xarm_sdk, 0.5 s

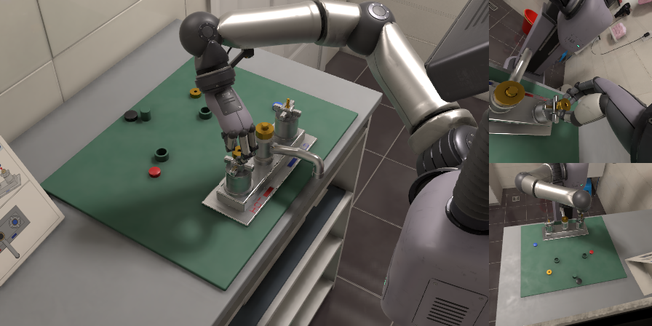R 414 -112 133, 0 -1 -100, -79 62 0, 18, tips 12 24 104, 21 55 105, 5 55 105, -9 36 46. Camera 148 544 815, 26 -66 -71, -93 -37 1
arm.set_servo_cartesian([414.0, -112.0, 132.9, -179.8, -0.2, -128.2])
arm.set_gripper_position(195)
arm.move_thumb(12.3, 24.0, 104.2)
arm.move_index(20.5, 55.2, 105.0)
arm.move_middle(4.7, 54.9, 104.9)
arm.move_ring(-9.1, 36.5, 46.4)

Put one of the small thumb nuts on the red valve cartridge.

arm.set_servo_cartesian([414.1, -112.1, 122.4, -179.8, -0.2, -130.4])
arm.set_gripper_position(32)
arm.move_thumb(13.9, 36.1, 100.7)
arm.move_index(19.0, 47.9, 103.0)
arm.move_middle(4.6, 51.1, 103.5)
arm.move_ring(-9.1, 36.5, 46.3)
